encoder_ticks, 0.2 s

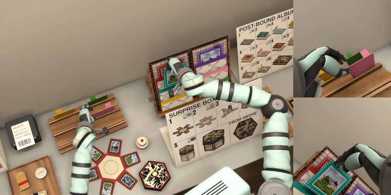R joints 99 54 -75 89 63 -71 93, 693 -128 295, 41 4 -91, 91 0 41, 0, tips 13 33 104, 19 42 106, 6 42 105. L joints 50 41 -20 85 55 -63 56, 686 222 144, 30 -33 -90, -95 -8 -29, 25, tips 13 -21 105, 20 -58 106, 5 -58 105. Torso joints 211. Base. Camera 11 247 1676, 39 -16 -91, -38 -93 0
3174,2661,1192,3065,2764,1243,3102,0,13,33,104,19,42,106,6,42,105,2617,2514,1818,3020,2675,1331,2684,25,13,-21,105,20,-58,106,5,-58,105,211,0,0,2048

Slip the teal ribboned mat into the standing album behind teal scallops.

3162,2650,1196,3038,2753,1268,3100,0,14,43,101,18,37,104,5,38,102,2617,2513,1817,3018,2675,1332,2683,25,13,-21,105,20,-58,106,5,-58,105,211,0,0,2048
